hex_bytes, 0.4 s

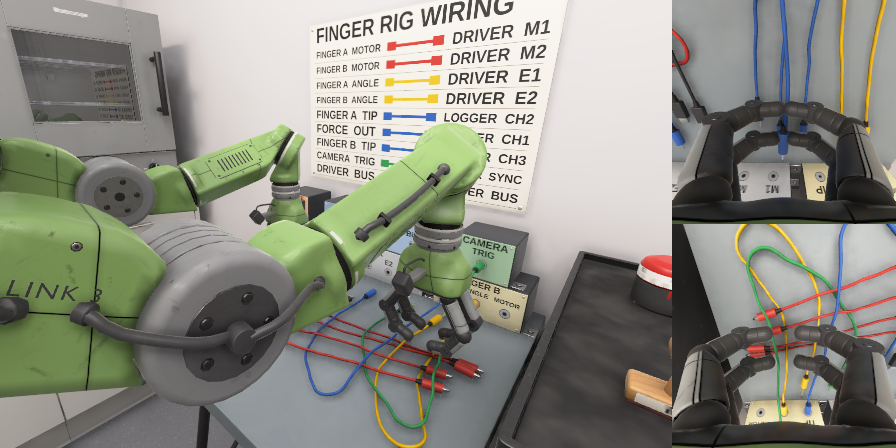R 132 310 402, 0 100 0, -76 0 65, 20, tips 18 -18 130, 18 18 130, -18 18 130, -18 -18 130. L -103 324 693, 0 100 -1, -74 1 67, 0, tips 18 6 131, 18 -7 131, -18 -11 129, -18 11 129. Base. Camera 370, 0 32 95, 100 -1 0

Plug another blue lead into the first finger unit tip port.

8028047FD800800800D738008008008008008008008008008008008005F3AC38E37FF7FE7C9FFF800800800800800800800800800800800800800800800
